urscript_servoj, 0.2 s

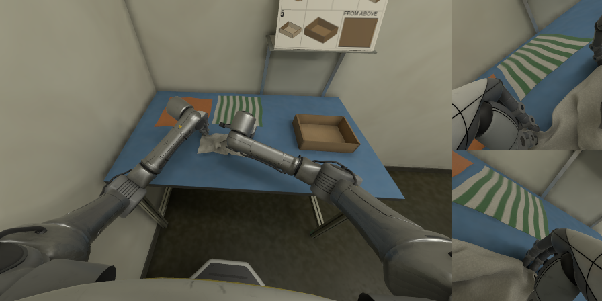R joints 50 18 -60 85 13 -89 85, 707 -36 817, 2 -1 -100, 95 -32 2, 58, tips 13 14 134, 25 88 136, 6 88 135, -11 88 132. L joints 34 21 -25 92 25 -76 26, 723 161 840, -2 -10 -99, -98 20 0, 0, tips 17 -40 133, 26 -52 135, 5 -49 135, -11 -51 132. Torso joints 722. Base. Head 5 50. Camera 132 7 1416, 64 6 -77, 9 -100 0
servoj([0.8663, 0.3144, -1.0440, 1.4789, 0.2320, -1.5507, 1.4751]) # right
rq_move(113) # right
set_thumb([0.013, 0.014, 0.134]) # right
set_index([0.025, 0.088, 0.136]) # right
set_middle([0.006, 0.088, 0.135]) # right
set_ring([-0.011, 0.088, 0.132]) # right
servoj([0.6019, 0.3720, -0.4326, 1.6122, 0.4422, -1.3247, 0.4588]) # left
rq_move(255) # left
set_thumb([0.017, -0.040, 0.133]) # left
set_index([0.026, -0.052, 0.135]) # left
set_middle([0.005, -0.049, 0.135]) # left
set_ring([-0.011, -0.051, 0.132]) # left
set_torso([0.722])
set_base([0.000, 0.000, 0.0000])
set_head([0.0864, 0.8713])

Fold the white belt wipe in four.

servoj([0.8631, 0.3126, -1.0491, 1.4737, 0.2253, -1.5439, 1.4796]) # right
set_thumb([0.013, 0.013, 0.134]) # right
set_index([0.025, 0.087, 0.136]) # right
servoj([0.6032, 0.3719, -0.4326, 1.6102, 0.4434, -1.3240, 0.4577]) # left
set_thumb([0.021, -0.075, 0.115]) # left
set_index([0.018, -0.030, 0.123]) # left
set_middle([0.005, -0.039, 0.129]) # left
set_ring([-0.011, -0.052, 0.132]) # left
set_base([0.000, 0.000, -0.0003])
